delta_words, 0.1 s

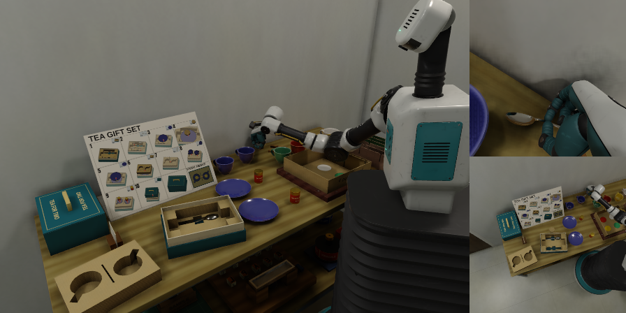R 95 661 1457, 0 100 0, -50 0 87, 0, tips 17 38 105, 19 52 108, 7 44 67, -10 41 59, -22 40 54. Base. Camera 673, -1 43 90, 100 3 0

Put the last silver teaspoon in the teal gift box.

R down 7 near 1 tipaway 0t500502499i501496498m500500499r500500500l500500500 B500500500
